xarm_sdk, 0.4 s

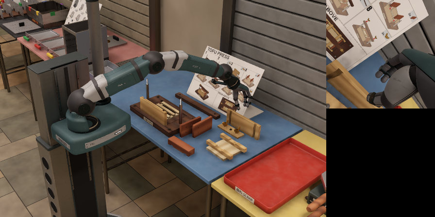R 343 722 957, 22 -2 -97, 8 100 0, 35, tips 15 22 124, 21 72 125, 4 72 125. Base. Camera 1366 -729 1965, -64 58 -51, 67 74 -1
arm.set_servo_cartesian([343.0, 722.0, 957.2, -179.8, 13.0, 175.4])
arm.set_gripper_position(309)
arm.move_thumb(14.8, 21.8, 124.4)
arm.move_index(21.1, 71.7, 125.2)
arm.move_middle(3.7, 71.8, 125.3)
base.move(0.0, 0.0, 0.0)

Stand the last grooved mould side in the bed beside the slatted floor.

arm.set_servo_cartesian([342.2, 721.8, 957.7, -179.8, 13.1, 175.4])
arm.set_gripper_position(306)
arm.move_thumb(15.0, 22.2, 124.4)
arm.move_index(21.1, 71.8, 125.2)
arm.move_middle(3.8, 71.9, 125.3)
base.move(18.3, 0.0, 0.0)
